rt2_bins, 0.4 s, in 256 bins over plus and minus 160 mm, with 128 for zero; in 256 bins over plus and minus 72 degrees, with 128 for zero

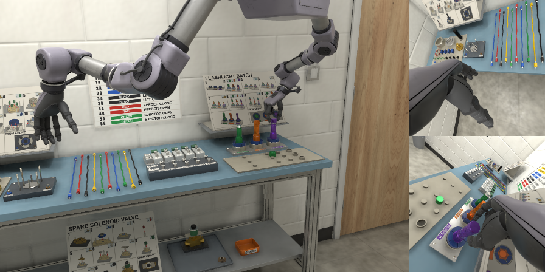R 298 -548 1008, 1 0 -100, 50 87 0, 22, tips 15 21 124, 23 72 125, 5 43 74, -11 40 66, -27 37 59. L 492 451 1140, -37 -5 -93, -93 -7 37, 96, tips 15 12 123, 26 -105 124, 5 -106 125, -16 -106 122, -40 -102 103. Base. Camera -441 945 1402, 60 -75 -28, -79 -61 -3

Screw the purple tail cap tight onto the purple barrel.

0 128 131 129 127 128 210 195 128 128 128 128 128 128 128 128 128 128 128 128 128 128 128 128 128 128 128 128 128 0 128 128 128 128 128 128 128 128 128 128 128 128 128 128 128 128 128 128
